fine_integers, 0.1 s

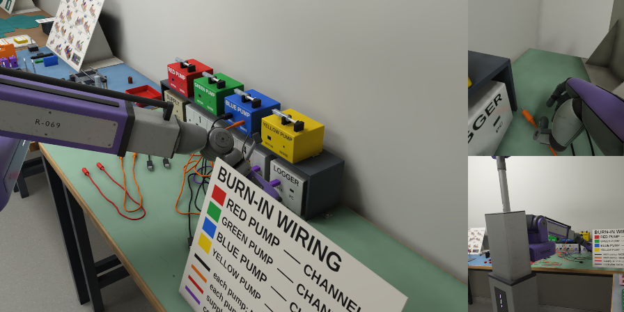R 716 -29 842, 48 15 -87, 29 -96 0, 7, tips 17 29 104, 18 66 106, 7 36 87, -9 31 78, -19 32 70. Base. Camera 443 -879 1530, 16 84 -51, 98 -19 -1
71629,-2853,84154,-29308,-4280,-7821,726,1739,2889,10399,1790,6629,10550,651,3600,8685,-866,3141,7796,-1860,3196,6997,0,0,0

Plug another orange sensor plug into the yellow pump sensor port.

72829,-2507,83093,-29354,-4159,-7824,780,1732,2888,10401,1788,6685,10549,655,3651,8628,-874,3140,7792,-1788,3231,6961,19,5,-3
